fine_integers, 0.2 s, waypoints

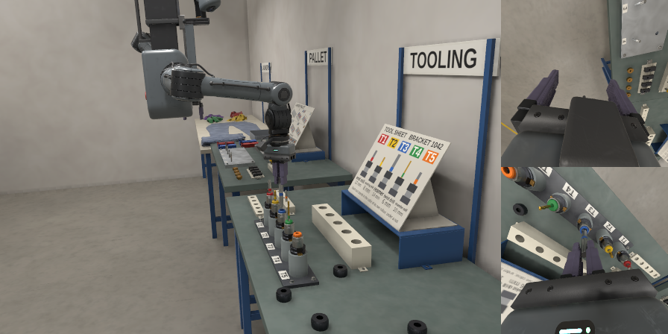R 351 -541 1068, 0 0 -100, -75 66 0, 13. L 100 581 1165, 0 0 -100, 91 -41 0, 94. Base. Camera 59 -1796 1446, 15 96 -25, 98 -16 -5
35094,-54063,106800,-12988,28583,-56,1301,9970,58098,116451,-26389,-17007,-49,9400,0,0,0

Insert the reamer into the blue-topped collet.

35095,-54063,106300,-12988,28582,-55,0,9976,58091,116449,-26391,-17008,-49,9400,17,-17,-1
